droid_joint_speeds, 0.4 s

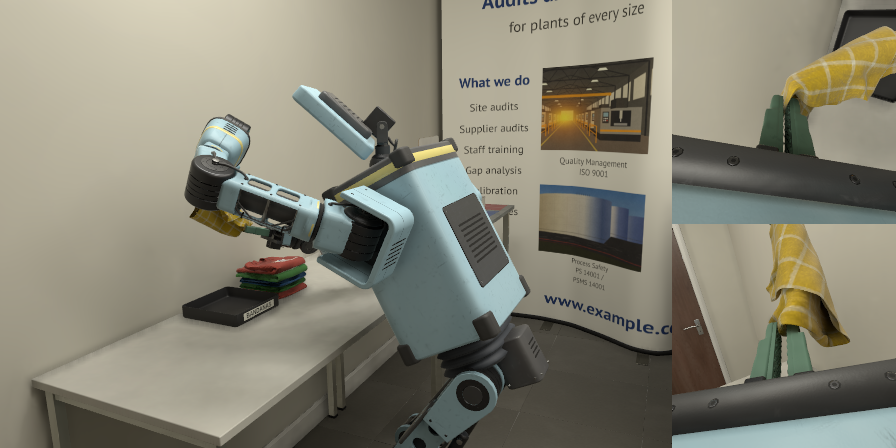R joints 76 32 -59 107 31 5 27, 556 19 278, 44 85 30, 89 -46 0, 8. L joints 142 32 -84 95 79 -76 -29, 617 105 424, 68 -20 -70, -72 1 -70, 4. Torso joints 396. Base. Camera -530 1349 616, 50 -85 -19, -87 -50 -4

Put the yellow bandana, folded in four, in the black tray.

[-0.03, 0.01, 0.03, 0.04, 0.00, -0.05, -0.01, 0.95, 0.00, 0.00, 0.00, 0.00, 0.00, 0.00, 0.00, 0.94, 0.000, 0.000, 0.000, 0.000]
